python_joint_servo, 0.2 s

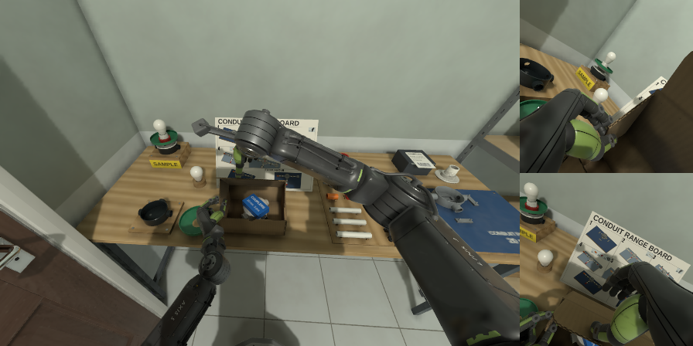R joints 77 8 -65 98 38 -94 78, 518 81 1088, 9 23 -97, 100 -1 10, 48, tips 14 16 124, 21 80 125, 4 80 125, -12 80 121, -28 82 109. L joints -3 10 -27 108 -69 -48 151, 518 154 931, 93 -33 -17, -36 -92 -14, 0, tips 15 -38 124, 23 -52 125, 5 -50 123, -11 -44 56, -22 -41 51. Torso joints 456. Base. Camera 105 4 1433, 75 3 -67, 5 -100 0
right.servo_j([1.338, 0.136, -1.140, 1.707, 0.660, -1.643, 1.369])
right.gripper.move(0.048)
right.move_thumb(0.014, 0.016, 0.124)
right.move_index(0.021, 0.080, 0.125)
right.move_middle(0.004, 0.080, 0.125)
right.move_ring(-0.012, 0.080, 0.121)
right.move_little(-0.028, 0.082, 0.109)
left.servo_j([-0.053, 0.172, -0.469, 1.886, -1.196, -0.831, 2.627])
left.gripper.move(0.000)
left.move_thumb(0.015, -0.038, 0.124)
left.move_index(0.023, -0.052, 0.125)
left.move_middle(0.005, -0.050, 0.123)
left.move_ring(-0.011, -0.044, 0.056)
left.move_little(-0.022, -0.041, 0.051)
torso.move(0.456)
base.move(0.000, 0.000, 0.000)

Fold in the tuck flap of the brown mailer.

right.servo_j([1.295, 0.160, -1.193, 1.807, 0.565, -1.644, 1.430])
right.gripper.move(0.050)
right.move_thumb(0.015, 0.014, 0.124)
right.move_little(-0.028, 0.081, 0.109)
left.servo_j([-0.050, 0.171, -0.469, 1.870, -1.197, -0.830, 2.631])
left.move_thumb(0.012, -0.068, 0.109)
left.move_index(0.019, -0.035, 0.117)
left.move_middle(0.006, -0.048, 0.122)
left.move_ring(-0.011, -0.042, 0.056)
left.move_little(-0.021, -0.041, 0.051)
